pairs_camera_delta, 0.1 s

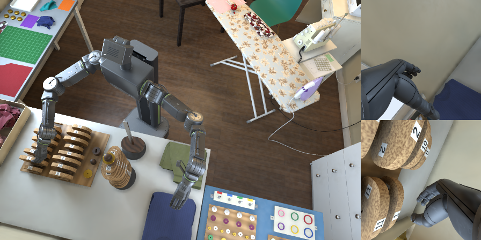R -865 218 1347, -86 31 41, 33 94 -3, 27, tips 12 20 104, 17 59 106, 3 59 106, -11 60 103, -23 61 92. L -18 363 1067, -18 57 80, 45 -67 59, 81, tips 13 10 103, 18 -89 104, 3 -90 105, -11 -90 102, -24 -88 86. Base. Camera 1569, 8 -42 -90

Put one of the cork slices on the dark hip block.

R: position x=-5 y=+6 z=+3 rotation rx=-6.2 ry=+8.3 rz=+7.1 grip=+1 thumb thumb_x=+0 thumb_y=+0 thumb_z=+0 index index_x=+0 index_y=+0 index_z=+0 middle middle_x=+0 middle_y=+0 middle_z=+0 ring ring_x=+0 ring_y=+0 ring_z=+0 little little_x=+0 little_y=+0 little_z=+0 | L: position x=+0 y=+0 z=+0 rotation rx=+0.0 ry=+0.0 rz=+0.0 | base forward=+0 left=+0 turn_left=+0.0
